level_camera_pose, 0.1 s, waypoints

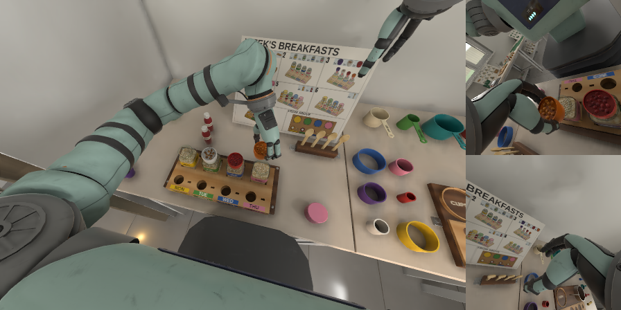R 258 178 293, 0 100 0, 75 1 66, 63, tips 12 1 105, 18 77 106, 3 77 105. L 69 365 219, -1 100 0, -49 -1 87, 40, tips 12 -12 105, 18 -65 105, 4 -64 105. Base. Head 13 52. Camera 1323, -3 87 48, 100 4 0
R564545323500600500575501566063t500500500i500500500m500500500 L517591305499600500451499587040t500500500i500500500m500500500 B500500500 E500500

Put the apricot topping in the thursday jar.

R564545323500600500575500566063t500499500 L518593298500600500457500590026t502486498i499510498m500506499
